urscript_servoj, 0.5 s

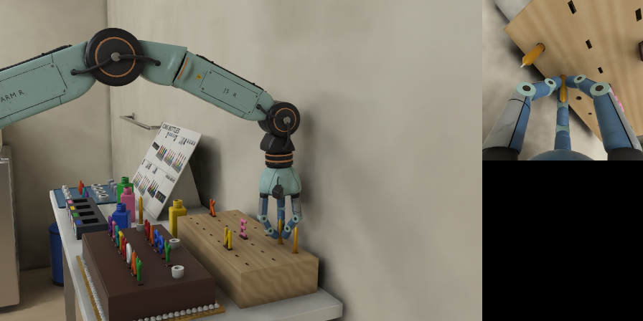R joints 7 55 55 2 61 -126, 674 -80 104, 6 1 -100, -47 88 -2, 7, tips 0 -10 147, 11 7 147, -10 6 147. Torso joints 315. Base. Camera 175 -924 433, 42 89 -17, 91 -42 2
servoj([0.1230, 0.9662, 0.9653, 0.0289, 1.0668, -2.1909])
rq_move(242)
set_thumb([0.000, -0.010, 0.147])
set_index([0.011, 0.007, 0.147])
set_middle([-0.010, 0.006, 0.147])
set_torso([0.315])
set_base([0.000, 0.000, 0.0000])

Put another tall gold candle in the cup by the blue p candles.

servoj([0.1234, 0.9389, 0.9526, 0.0283, 1.1070, -2.1900])
rq_move(255)
set_thumb([0.000, -0.002, 0.142])
set_index([-0.001, -0.001, 0.139])
set_middle([0.002, -0.001, 0.140])
set_base([0.000, 0.000, -0.0001])
